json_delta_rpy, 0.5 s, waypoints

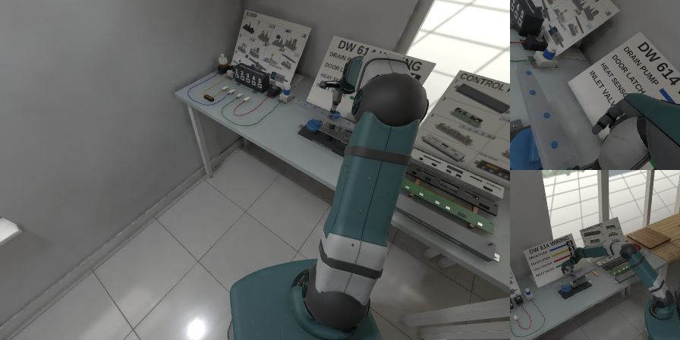R 677 -279 135, 0 0 -100, 90 -44 -1, 41, tips 23 6 124, 15 80 126, 7 44 74. Base. Camera 14 161 657, 61 -11 -78, -18 -98 0

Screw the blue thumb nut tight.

{"arm": {"position": {"x": -17.5, "y": -21.7, "z": -0.4}, "rotation": {"roll": -0.4, "pitch": -0.2, "yaw": -2.0}, "grip": 0.28, "thumb": {"thumb_x": -12.9, "thumb_y": 13.0, "thumb_z": -0.2}, "index": {"index_x": 0.0, "index_y": 0.2, "index_z": 0.0}, "middle": {"middle_x": 0.0, "middle_y": -0.4, "middle_z": 0.0}}, "base": {"forward": 0.2, "left": 0.0, "turn_left": -0.1}}
